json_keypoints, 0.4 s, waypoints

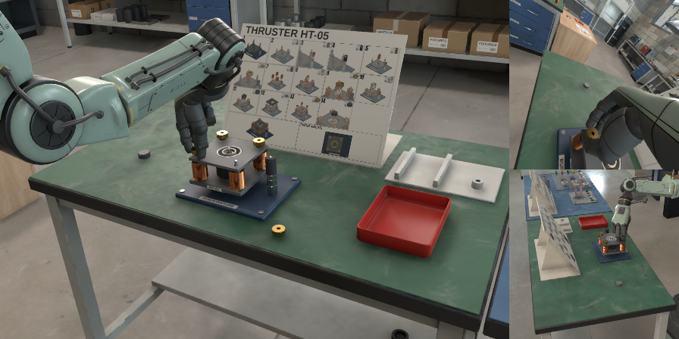R 590 184 112, 0 0 -100, 34 94 0, 17, tips 18 37 148, 30 72 150, 8 73 150, -13 52 67. Base. Camera 18 -589 565, 60 64 -47, 71 -71 -5
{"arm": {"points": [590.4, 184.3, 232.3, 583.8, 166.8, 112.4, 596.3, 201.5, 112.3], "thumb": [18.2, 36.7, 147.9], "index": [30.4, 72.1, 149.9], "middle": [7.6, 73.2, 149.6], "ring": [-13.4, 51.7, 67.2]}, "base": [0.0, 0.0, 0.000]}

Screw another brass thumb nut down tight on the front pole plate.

{"arm": {"points": [589.1, 183.9, 232.1, 580.5, 176.6, 112.1, 597.9, 190.8, 112.1], "thumb": [20.6, 44.2, 145.5], "index": [29.7, 67.9, 148.6], "middle": [7.5, 69.1, 148.1], "ring": [-13.3, 51.7, 67.1]}, "base": [-0.1, 0.0, 0.000]}
